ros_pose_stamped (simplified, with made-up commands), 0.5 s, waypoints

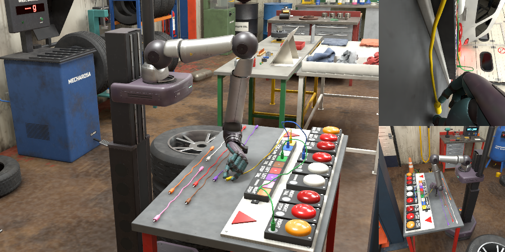R 401 -130 12, -26 -72 -64, 89 -44 14, 12, tips 12 28 124, 15 66 126, 6 44 74, -10 40 66, -22 39 59. Base. Camera 876 -1640 764, -37 87 -33, 92 38 -2
pose: {position: {x: 0.4005, y: -0.1300, z: 0.0124}, orientation: {x: 0.785, y: 0.450, z: -0.325, w: 0.275}}
gripper: {position: 0.0115}
thumb: {thumb_x: 0.0121, thumb_y: 0.0284, thumb_z: 0.1238}
index: {index_x: 0.0151, index_y: 0.0664, index_z: 0.1256}
middle: {middle_x: 0.0061, middle_y: 0.0435, middle_z: 0.0739}
ring: {ring_x: -0.0101, ring_y: 0.0402, ring_z: 0.0660}
little: {little_x: -0.0217, little_y: 0.0391, little_z: 0.0591}
base: {forward: 0.0000, left: 0.0000, turn_left: 0.000}

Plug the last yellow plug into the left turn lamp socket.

pose: {position: {x: 0.4002, y: -0.1304, z: 0.0046}, orientation: {x: 0.785, y: 0.450, z: -0.324, w: 0.274}}
gripper: {position: 0.0000}
thumb: {thumb_x: 0.0154, thumb_y: 0.0365, thumb_z: 0.1244}
index: {index_x: 0.0162, index_y: 0.0562, index_z: 0.1257}
middle: {middle_x: 0.0060, middle_y: 0.0435, middle_z: 0.0740}
ring: {ring_x: -0.0101, ring_y: 0.0401, ring_z: 0.0654}
little: {little_x: -0.0215, little_y: 0.0391, little_z: 0.0592}
base: {forward: -0.0002, left: 0.0001, turn_left: 0.000}
